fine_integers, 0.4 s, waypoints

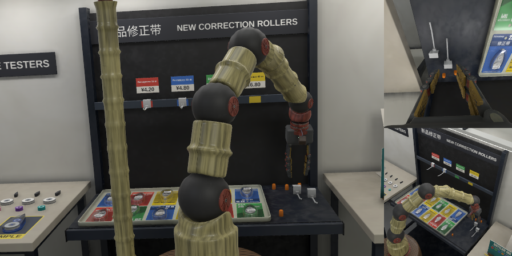R 649 -278 98, 26 2 -97, -8 100 0, 48. Base. Camera -988 -133 566, 97 15 -18, 14 -99 -5
64924,-27836,9775,-1206,28797,144,4832,0,0,0

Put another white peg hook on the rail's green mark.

66147,-27655,5032,-1215,28737,87,4832,-1,1,0
